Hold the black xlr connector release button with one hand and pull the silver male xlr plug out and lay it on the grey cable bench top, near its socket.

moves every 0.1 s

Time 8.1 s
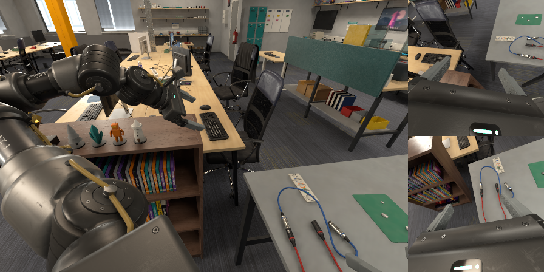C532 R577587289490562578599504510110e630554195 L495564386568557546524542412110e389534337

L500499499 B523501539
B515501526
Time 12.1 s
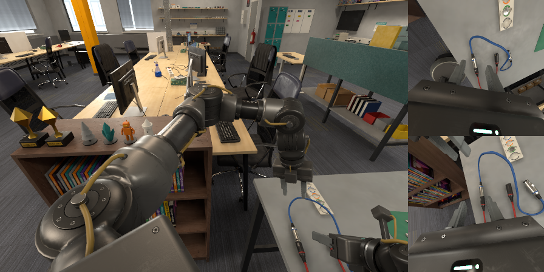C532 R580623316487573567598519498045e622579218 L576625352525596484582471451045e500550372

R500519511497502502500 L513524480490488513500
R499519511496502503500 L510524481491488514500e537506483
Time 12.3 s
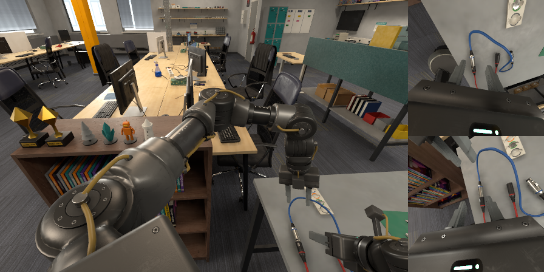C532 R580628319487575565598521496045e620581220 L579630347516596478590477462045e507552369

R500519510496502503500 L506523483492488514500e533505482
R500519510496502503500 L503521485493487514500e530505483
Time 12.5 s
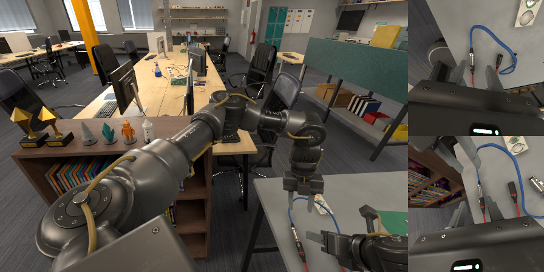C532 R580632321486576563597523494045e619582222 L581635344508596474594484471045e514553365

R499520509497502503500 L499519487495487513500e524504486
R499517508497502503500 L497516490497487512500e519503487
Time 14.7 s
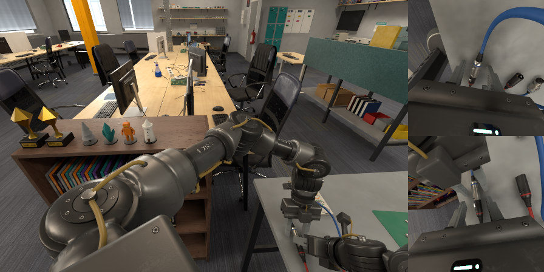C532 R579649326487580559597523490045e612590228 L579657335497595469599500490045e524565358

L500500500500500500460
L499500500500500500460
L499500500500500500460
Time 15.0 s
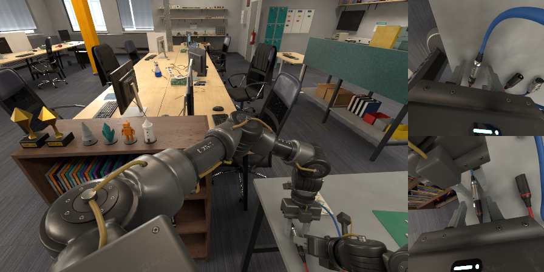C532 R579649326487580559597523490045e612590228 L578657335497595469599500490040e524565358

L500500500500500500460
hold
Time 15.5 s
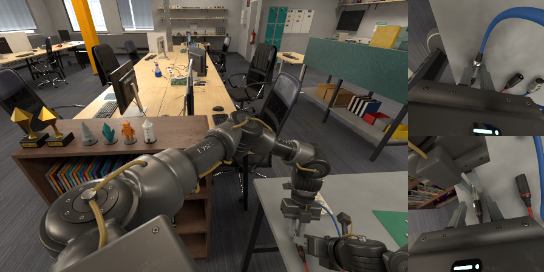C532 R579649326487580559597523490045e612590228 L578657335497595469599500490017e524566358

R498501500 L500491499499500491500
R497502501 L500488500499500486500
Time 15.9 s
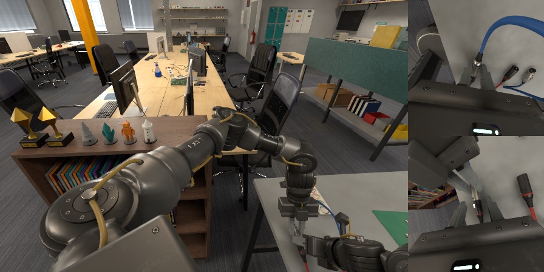C532 R578650327487580559597523490045e611591228 L579653335511594468598485490019e514565365

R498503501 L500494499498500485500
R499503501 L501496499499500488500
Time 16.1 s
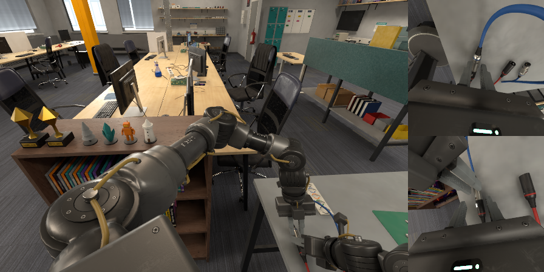C532 R578651327488580559597522490045e611591229 L579652335521592467596475490013e507567368

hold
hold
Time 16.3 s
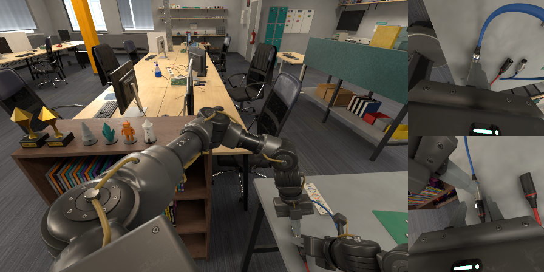C532 R578651327488580559597522490045e610592229 L579652335526591467595470490000e504568370

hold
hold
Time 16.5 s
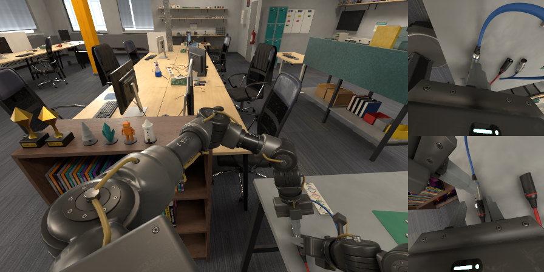C532 R578651327488580559597522490045e610592229 L579652335526591467595469490000e504568370

L500500500500500500540 B500500500
L500500500500500500540
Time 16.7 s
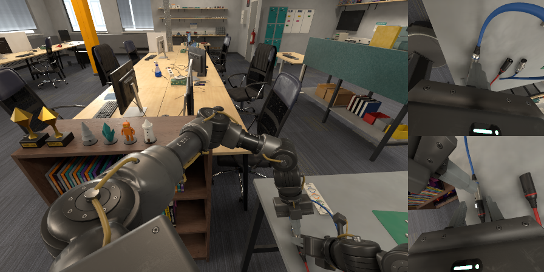C532 R578651327487580559597523490045e610592229 L579652335526591467595469490000e504568370

L500500500500500500540
L500500499500500500538
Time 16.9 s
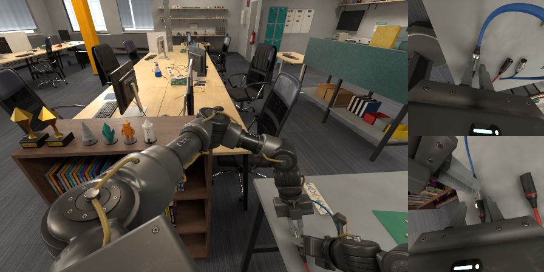C532 R578651327488580559597522490045e610592229 L579652335526591467595469490022e504568370

hold
hold
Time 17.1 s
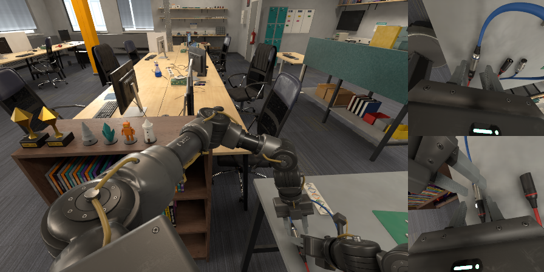C532 R578651327487580559597523490045e610592229 L579652335526591467595469490045e504568370

L500500500500500501500
R501499499 L500503501501500506500
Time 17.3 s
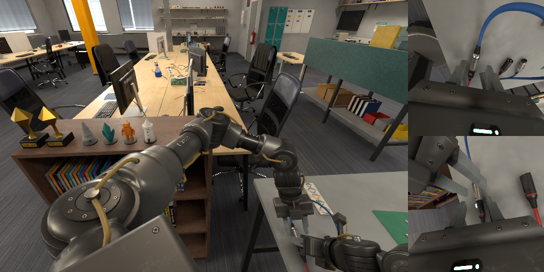C532 R578651327487580559597522490045e610592229 L579652335526591467595470490045e504568370

R503498499 L500507501501500511500
R505497498500499500500 L501510500501500517500
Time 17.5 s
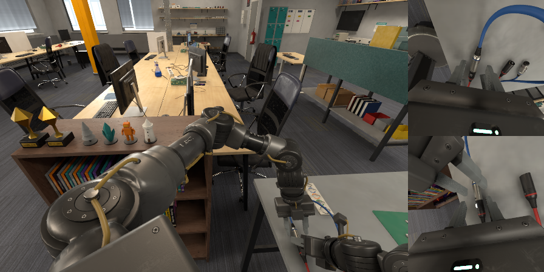C532 R578651327488580559597522490045e611591229 L579653335520592467597476490045e509567368

R506496498 L501511500501499519500
R504496498 L501509500502499517500
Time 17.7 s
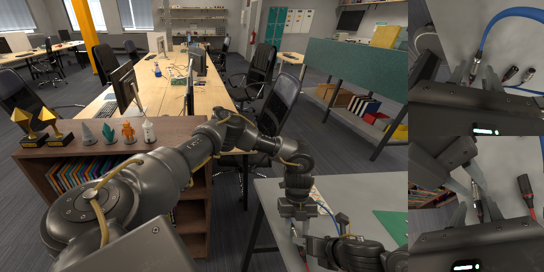C532 R579650327487580559597522491045e611591228 L579655335508594468599488490045e517566363

R503497499500500499500 L500506501502499512500
L499503501501500507500
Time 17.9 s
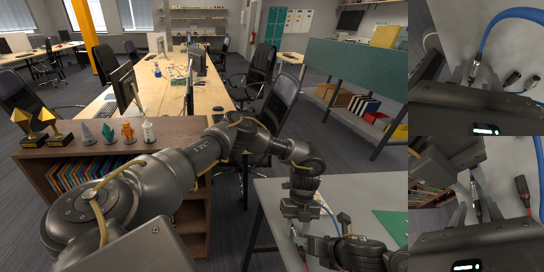C532 R579650327487580559597522491045e611590228 L579657335500595469600497491045e522566359

L499501501
hold
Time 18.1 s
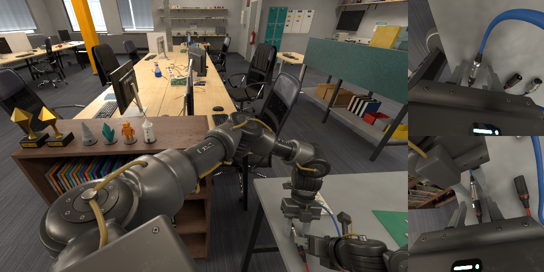C532 R580649327488580559597522491045e612590228 L579657336497595469600500491045e524566357

hold
L500500499500500500460
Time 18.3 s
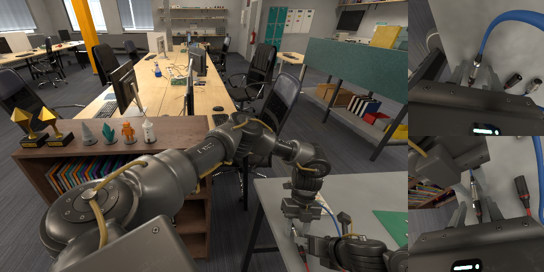C532 R580650326488580559597522491045e612590228 L579657335497595469600500491045e524566357

L500500499500500500460
L500500499500500500460
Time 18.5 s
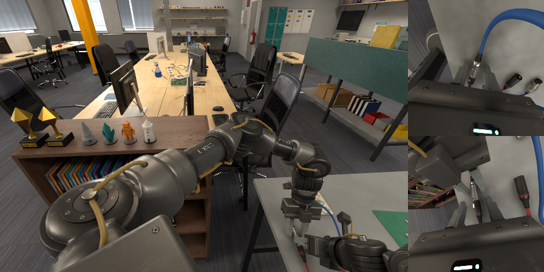C532 R580650327488580559597522491045e612590228 L579657335497595469600500491027e524566357

L500500500500500500473
hold
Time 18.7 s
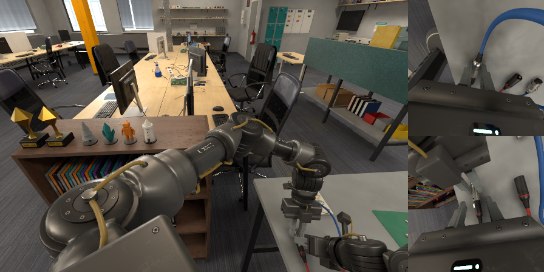C532 R580650326488580559597522491045e612590228 L579657335497595469600500491018e525566357

R499500500 L500497500500500497500
R498501500 L500492500500500491500
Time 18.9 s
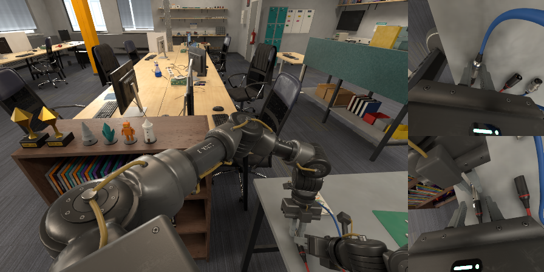C532 R580650327488580559597522491045e611590228 L579657335498595469600499491017e524566358

R496502500 L500488500499500486500
R496503500 L499488500498500485500
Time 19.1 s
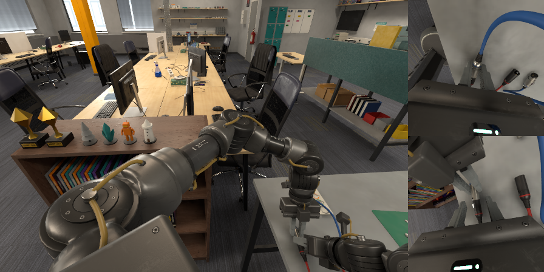C532 R579650327488580559597522491045e611590229 L579655335504595469599493491017e517566362

R496503501 L499491500498500485500
R498504500 L501494500498500485500
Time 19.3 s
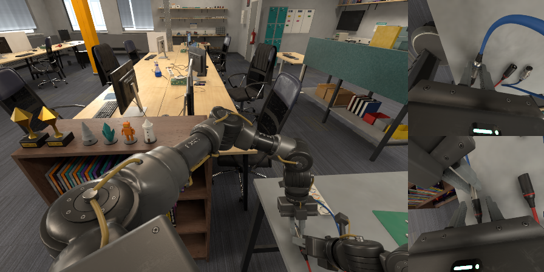C532 R579650326488580559597522491045e611591228 L579653335513594468598483491017e512567366

L501496500499500488500
hold
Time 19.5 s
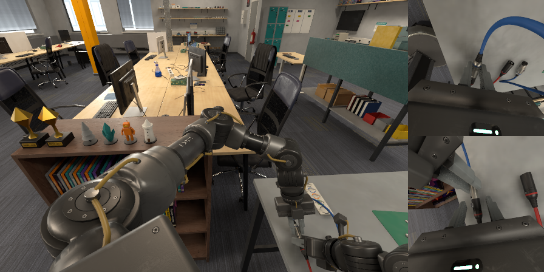C532 R578651327488580559597522491045e611591229 L579652335524591467596472491017e506568369

R500500500
hold
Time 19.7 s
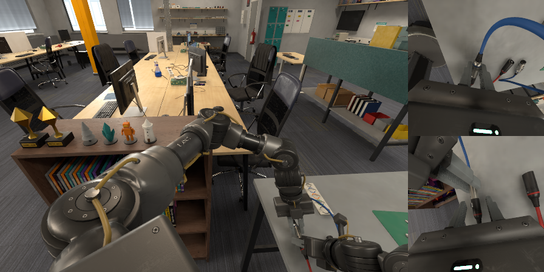C532 R578651327488580559597522491045e611591228 L579652335525591467595470491017e505568369

hold
hold
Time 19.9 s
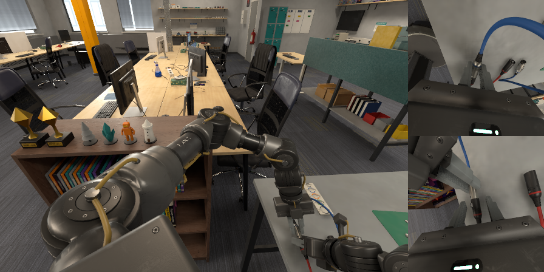C532 R578651327488580559597522491045e611591229 L579652335525591467595470491017e505568370

hold
hold
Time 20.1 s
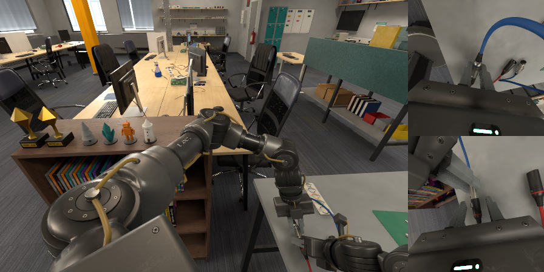C532 R578651327488580559597522491045e611591229 L579652335525591467595470491017e504568370

hold
hold
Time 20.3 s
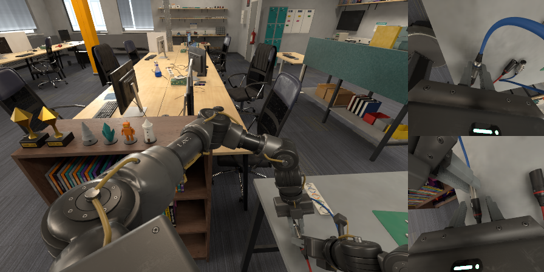C532 R578651327488580559597522491045e611591229 L579652335525591467595470491017e505568369

R500500500500500500460
R500500500500500500460
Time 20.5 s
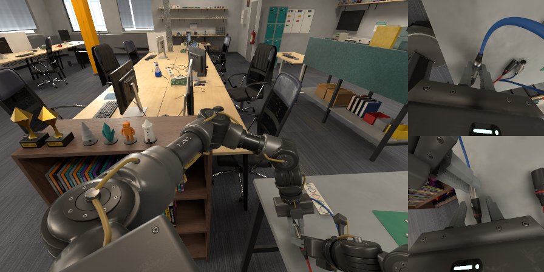C532 R578651327488580559597522491045e611591229 L579652335525591467595470491017e505568370

R500499500500500500460
R500499500500500500468
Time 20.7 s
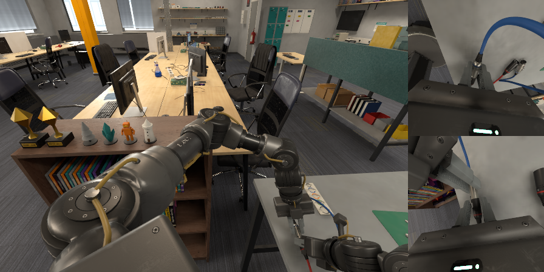C532 R578651327488580559597522491025e611591229 L579652335525591467595470491017e505568369

hold
hold
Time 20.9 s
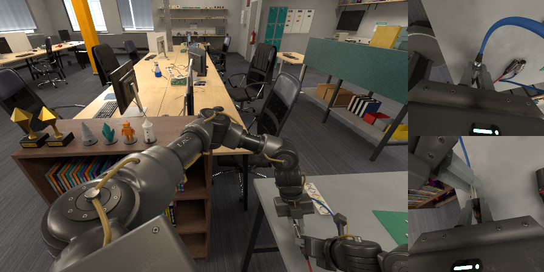C532 R578651327488580559597522491018e611591229 L579652335525591467595470491017e505568369

L500500501
L500500505
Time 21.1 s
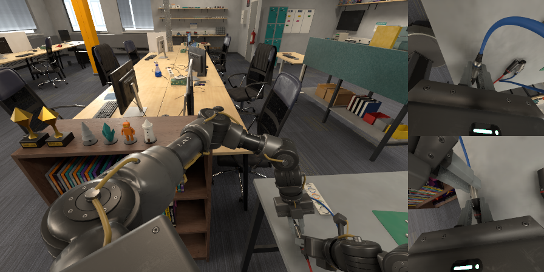C532 R578651327488580559597522491018e611591229 L579652335525591467595470491017e505568369

L500500509
L500500514
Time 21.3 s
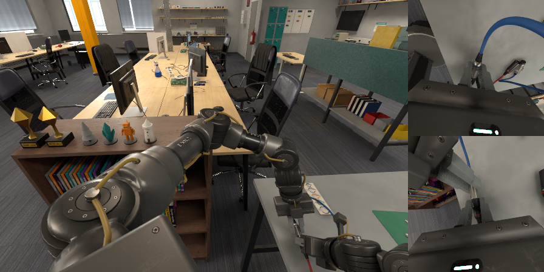C532 R578651327488580559597522490018e610591229 L580652336525591466595470491017e505568369

L500500519
L501500519
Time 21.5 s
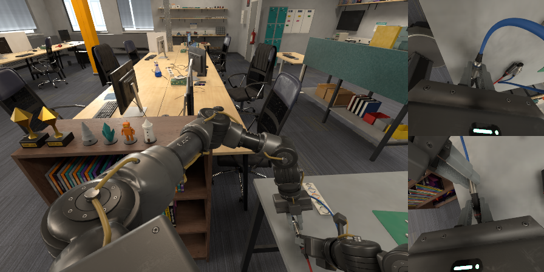C532 R578651327488580559597522491018e611591229 L580652340525591467595470491017e504568370

R500500499500500498500 L501501516500500502500
R500502499500500495500 L501502512501500507500
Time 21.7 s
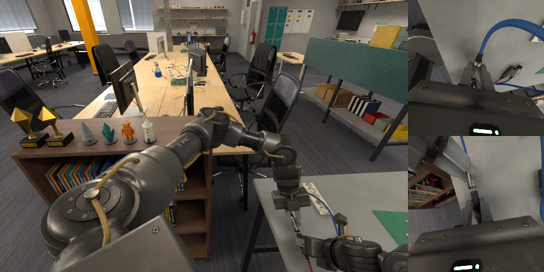C532 R578651327488580559597521491018e611591229 L580652342525591467595471491017e505567369

R499504500499500491500 L501504508501500512500
R500506500499500489500 L500506505502500515500
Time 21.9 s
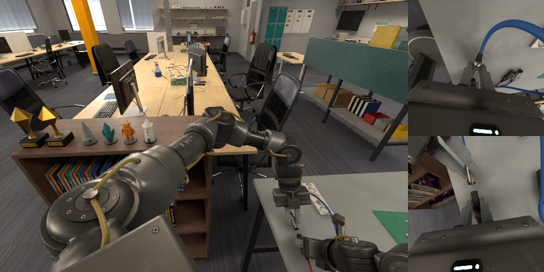C532 R578652327493581558598516491018e610591229 L580653345518593467597478491017e510566367

R500507500499500489500 L500507503502500516500
R501509499499500489500 L500508502502500516500
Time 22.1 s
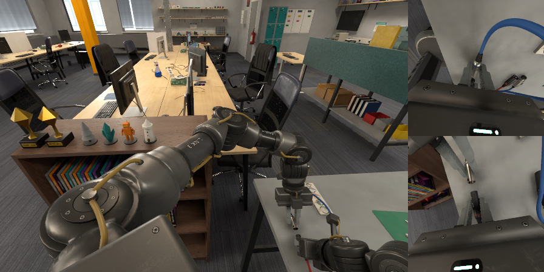C532 R578654327499582558599508491018e609591232 L580654346508594468599488491017e517565363

R500508499499500491500 L500508501501500513500
R499507500 L500507500501500507500
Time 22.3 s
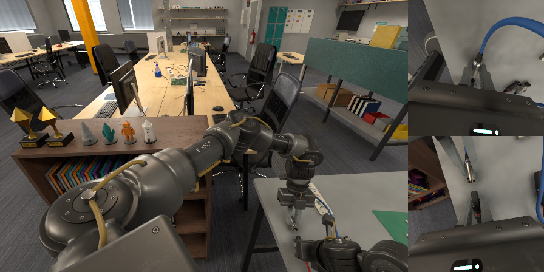C532 R578655327503582557600503491018e608591233 L580656346501595469599496491017e525565357

R500505500500500498500 L499505500
hold
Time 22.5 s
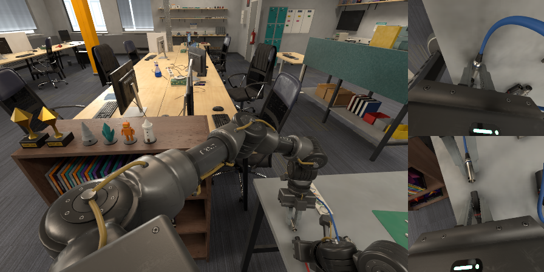C532 R578656327505582557600500491018e607591234 L580657346497595469600500491017e526566356

L499501500
hold
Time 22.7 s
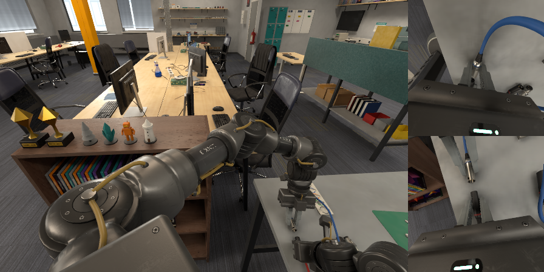C532 R578656327505582557600500491018e607591233 L580657346497595469600500491017e526566356

hold
hold
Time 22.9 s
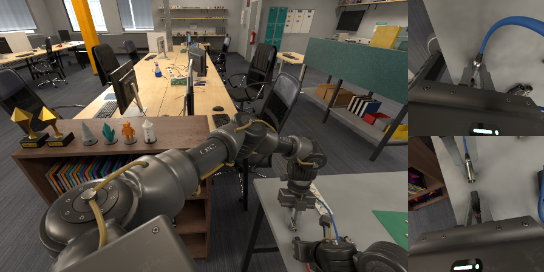C532 R578656327505582557600500491018e607591233 L580657346497595469600500491017e526566356

hold
hold
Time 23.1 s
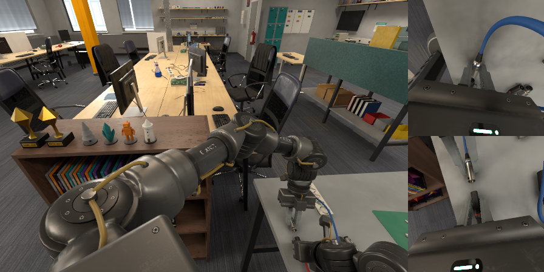C532 R578656327505582557600500491018e607591233 L580657346497595469600500491017e526566356

R500500500500500500527 L500501500500500500528
hold
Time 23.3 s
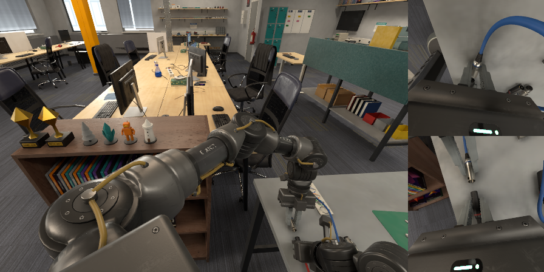C532 R578656327505582557600500491022e607591233 L580657346497595469600500491017e526566356

hold
R500500500
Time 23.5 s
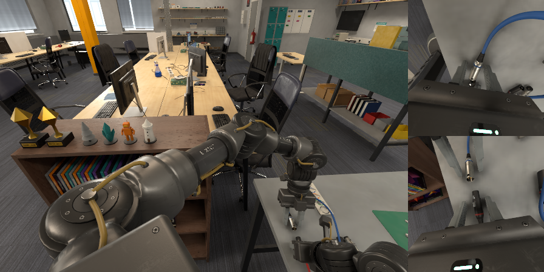C532 R578657327505582557600500491045e607591233 L580657346497595469600500491045e526566356

hold
hold
